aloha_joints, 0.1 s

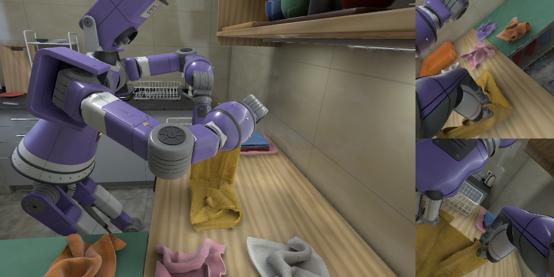R joints 94 40 -65 90 109 -64 -50, 520 -44 178, 1 23 -97, 3 97 23, 3, tips 14 32 125, 21 50 126, 4 51 126, -12 47 122. L joints 126 26 -102 113 99 -53 -7, 389 -49 177, 1 17 -99, 3 99 17, 2, tips 14 -34 125, 21 -50 125, 4 -52 125, -12 -48 122. Torso joints 427. Base. Camera 333 -838 528, 11 92 -38, 99 -10 4
[2.203, 0.450, -1.774, 1.972, 1.722, -0.917, -0.129, 0.02, 0.014, -0.034, 0.125, 0.021, -0.050, 0.125, 0.004, -0.052, 0.125, -0.012, -0.048, 0.122, 1.644, 0.694, -1.140, 1.563, 1.906, -1.109, -0.864, 0.03, 0.014, 0.032, 0.125, 0.021, 0.050, 0.126, 0.004, 0.051, 0.126, -0.012, 0.047, 0.122, 0.427, 0.000, 0.000, 0.000]

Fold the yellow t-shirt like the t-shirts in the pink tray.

[2.208, 0.318, -1.770, 1.885, 1.729, -0.924, -0.079, 0.00, 0.016, -0.051, 0.120, 0.020, -0.043, 0.123, 0.004, -0.049, 0.124, -0.012, -0.048, 0.122, 1.599, 0.772, -1.089, 1.555, 1.981, -1.144, -0.962, 0.00, 0.016, 0.048, 0.120, 0.021, 0.040, 0.122, 0.005, 0.045, 0.124, -0.012, 0.048, 0.122, 0.428, 0.000, 0.000, 0.000]
